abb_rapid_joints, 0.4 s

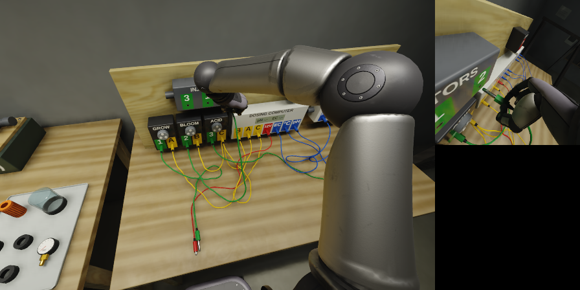R joints 138 17 36 85 104 78 -35, 587 -164 241, 37 6 -93, -1 -100 -7, 3, tips 14 27 90, 15 47 92, 5 38 52, -9 36 47. Torso joints 712. Base. Head -12 48. Camera 128 -18 603, 66 -14 -74, -21 -98 0
MoveAbsJ [137.7,16.9,36.0,85.2,103.5,78.2,-35.0], vmax, fine, tool0;
g_MoveTo 3.0;
Set_thumb [14.2,26.8,90.4];
Set_index [15.5,47.0,92.3];
Set_middle [5.0,37.9,52.1];
Set_ring [-8.7,36.0,46.9];
Set_torso [711.8];
Set_base [0.0,0.0,0.0];
Set_head [-12.0,47.9];

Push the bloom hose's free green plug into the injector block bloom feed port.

MoveAbsJ [136.7,16.1,35.9,83.1,103.2,78.2,-35.7], vmax, fine, tool0;
g_MoveTo 0.0;
Set_thumb [16.3,44.7,80.5];
Set_index [19.3,30.0,79.4];
Set_middle [4.9,38.0,52.1];
Set_ring [-8.7,35.9,46.9];
